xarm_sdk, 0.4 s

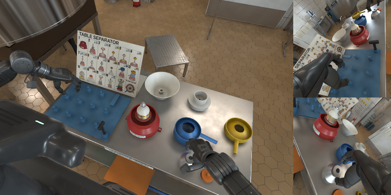R 361 -274 92, 1 0 -100, 86 51 0, 52, tips 15 13 124, 24 80 125, 7 81 125, -10 41 66, -21 40 59. L 397 331 195, 1 0 -100, -71 70 0, 42, tips 15 -18 125, 23 -75 126, 6 -75 125, -10 -40 66, -22 -39 59. Base. Camera 62 -188 810, 56 23 -79, 39 -92 1
right.set_servo_cartesian([361.1, -274.2, 91.6, 179.8, 0.2, 120.8])
right.set_gripper_position(463)
right.move_thumb(14.7, 13.1, 124.3)
right.move_index(23.8, 80.1, 125.1)
right.move_middle(6.7, 80.7, 125.0)
right.move_ring(-9.6, 40.5, 65.6)
right.move_little(-21.5, 39.6, 59.2)
left.set_servo_cartesian([396.6, 331.4, 194.9, -179.8, 0.4, -134.8])
left.set_gripper_position(375)
left.move_thumb(14.7, -17.9, 124.7)
left.move_index(23.5, -75.2, 125.6)
left.move_middle(6.1, -75.2, 125.2)
left.move_ring(-10.1, -40.4, 65.7)
left.move_little(-21.6, -39.4, 59.2)
base.move(0.0, 0.0, 0.0)

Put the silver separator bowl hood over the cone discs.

right.set_servo_cartesian([358.4, -272.2, 66.5, 180.2, 0.0, 120.7])
right.set_gripper_position(464)
right.move_thumb(14.7, 12.9, 124.3)
right.move_index(23.8, 80.2, 125.1)
right.move_middle(6.6, 80.8, 124.9)
right.move_ring(-9.6, 40.5, 64.8)
right.move_little(-21.2, 39.5, 58.6)
left.set_servo_cartesian([396.7, 331.5, 194.8, -179.8, 0.4, -134.8])
left.move_thumb(14.8, -17.9, 123.9)
left.move_index(23.5, -74.9, 125.5)
left.move_middle(6.0, -75.2, 125.1)
left.move_ring(-10.2, -40.4, 65.3)
left.move_little(-20.8, -39.4, 58.7)
base.move(-0.1, 0.0, 0.0)
